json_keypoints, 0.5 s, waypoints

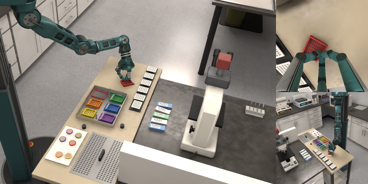R 587 81 907, 0 -1 -100, -22 97 -1, 0, tips 0 -11 152, 6 4 150, -6 3 152. Base. Camera 240 -1376 2136, 22 72 -66, 97 -22 8
{"arm": {"points": [586.5, 82.3, 1027.4, 589.1, 71.6, 907.5, 584.6, 91.3, 907.4], "thumb": [0.0, -11.0, 151.7], "index": [6.4, 3.7, 149.7], "middle": [-5.8, 3.4, 151.7]}, "base": [0.0, 0.0, 0.000]}

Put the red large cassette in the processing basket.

{"arm": {"points": [571.6, 65.0, 1084.6, 581.3, 50.3, 964.2, 582.0, 91.1, 966.2], "thumb": [0.0, 13.8, 136.5], "index": [-15.9, -10.5, 131.6], "middle": [20.4, -13.7, 128.5]}}
